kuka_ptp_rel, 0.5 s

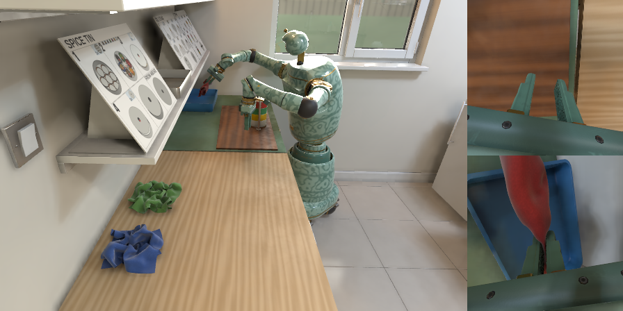R joints 131 59 -105 107 -139 85 -47, 656 -335 162, 63 -15 -76, 73 -20 65, 6. L joints 111 58 -81 106 138 -125 63, 532 296 109, 0 0 -100, 50 87 0, 29. Torso joints 153. Base. Camera 894 1626 676, -19 -86 -47, -98 21 2

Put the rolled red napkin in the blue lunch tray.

R: PTP_REL {A1 -4.34, A2 0.06, A3 0.58, A4 -7.71, A5 0.80, A6 -7.21, A7 -2.22}
R: GRIP(4.3)
